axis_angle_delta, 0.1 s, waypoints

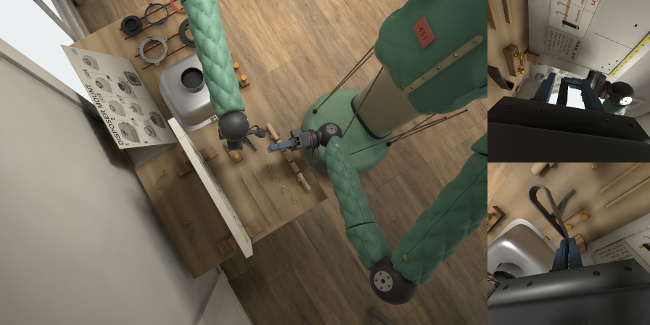R 678 -134 185, 1 -9 -100, 38 92 -8, 4. L 579 -35 168, 95 -30 4, 0 11 99, 50. Base. Camera 769 112 1261, -7 -14 -99, -86 51 -1

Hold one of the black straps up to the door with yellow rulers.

right position: 0.0 0.8 -0.3; rotation: -0.03 -0.10 -0.99 13.2; gripper: 0.0
left position: -0.1 0.0 -0.2; rotation: -0.53 0.73 -0.43 0.5
base: 0.0 0.0 0.0
